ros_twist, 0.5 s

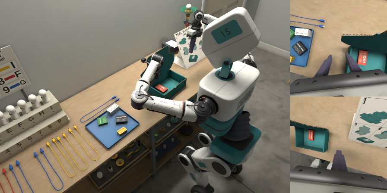R 473 -268 963, 1 18 -98, -1 -98 -18, 0. L 500 160 872, 26 8 -96, 31 -95 1, 56. Base. Camera -308 919 1858, 54 -48 -69, -71 -71 -6

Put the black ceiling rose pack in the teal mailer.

right_twist: {linear: {x: 0.000, y: 0.000, z: 0.000}, angular: {x: 0.00, y: 0.00, z: 0.00}}
right_gripper: {position: 0.000}
left_twist: {linear: {x: -0.003, y: 0.225, z: -0.007}, angular: {x: 0.00, y: 0.00, z: 0.50}}
left_gripper: {position: 0.062}
cmd_vel: {linear: {x: 0.000, y: 0.000}, angular: {z: 0.000}}
